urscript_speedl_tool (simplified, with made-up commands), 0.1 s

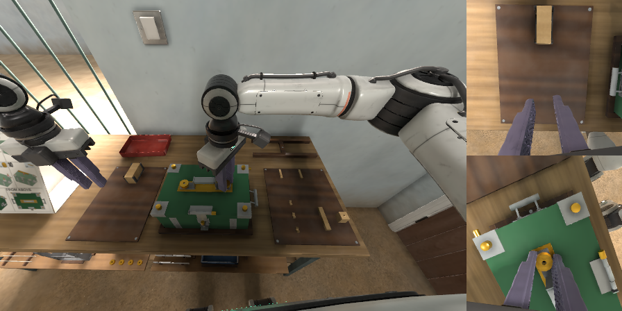R -21 383 261, 0 100 0, -54 0 -84, 23. L -391 366 250, 0 100 -1, 99 0 15, 28. Base. Head -6 46. Camera 1317, 0 72 70, 100 0 0

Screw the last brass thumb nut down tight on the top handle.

right: speedl(in_tool([0.003, 0.007, 0.010, 0.06, -0.05, 2.07]), a=5)
right: rq_move(255)
left: speedl(in_tool([0.000, 0.000, 0.000, 0.00, 0.00, 0.00]), a=5)
left: rq_move(199)
set_base([0.000, 0.000, 0.00])
set_head([0.00, 0.00])
